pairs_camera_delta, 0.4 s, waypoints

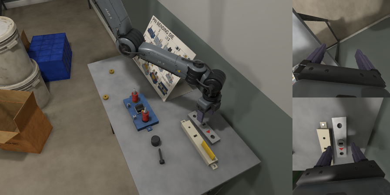R 268 81 882, 5 69 72, 81 -45 38, 59. L -186 -498 1299, 1 65 76, 27 -73 62, 94. Base. Camera 818, -1 -65 -76

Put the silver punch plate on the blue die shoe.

R: position x=+4 y=+40 z=+31 rotation rx=+3.6 ry=+2.6 rz=+6.6 | L: position x=+0 y=+0 z=+0 rotation rx=+0.0 ry=-0.1 rz=+0.0 | base forward=+0 left=+0 turn_left=+0.0
